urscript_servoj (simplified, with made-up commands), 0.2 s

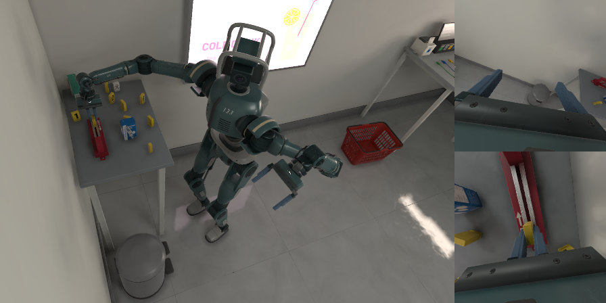R joints 75 56 -74 56 -84 84 -79, 547 -446 72, 6 26 -96, 97 -23 1, 14. L joints 99 127 -49 125 -65 75 4, 268 464 411, 84 -6 -54, -5 -100 3, 110. Torso joints 474. Base. Camera 826 734 1298, -48 -42 -77, -79 59 17
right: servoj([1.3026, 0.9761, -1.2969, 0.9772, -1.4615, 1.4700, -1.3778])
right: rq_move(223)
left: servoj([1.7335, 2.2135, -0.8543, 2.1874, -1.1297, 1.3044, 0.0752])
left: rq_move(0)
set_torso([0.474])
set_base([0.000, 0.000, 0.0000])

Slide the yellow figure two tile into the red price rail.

right: servoj([1.3003, 0.9562, -1.2997, 1.0316, -1.4730, 1.4553, -1.3072])
right: rq_move(254)
left: servoj([1.7328, 2.2127, -0.8543, 2.1868, -1.1302, 1.3043, 0.0754])
set_base([0.000, 0.000, 0.0004])
